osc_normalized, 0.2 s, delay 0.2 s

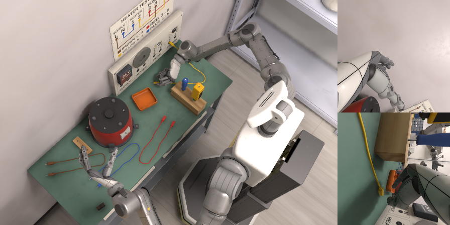R 644 -149 46, 62 53 -58, -62 78 5, 15, tips 15 28 134, 16 73 135, 7 46 80, -11 44 71. L 527 416 447, 57 -81 15, -82 -57 3, 104, tips 9 10 133, 25 -112 135, 7 -113 135, -11 -113 131. Base. Camera 135 641 1755, 19 -36 -92, -81 -58 6

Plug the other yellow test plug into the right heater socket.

[0.008, 0.003, -0.064, 0.000, -0.011, -0.015, 0.86, 0.007, 0.021, 0.001, 0.001, -0.016, 0.000, 0.000, 0.000, 0.000, 0.000, 0.000, 0.000, 0.000, 0.000, 0.000, 0.000, 0.000, 0.000, -1.00, 0.000, 0.000, 0.000, 0.000, 0.000, 0.000, 0.000, 0.000, 0.000, 0.000, 0.000, 0.000, 0.000, 0.000, 0.000]
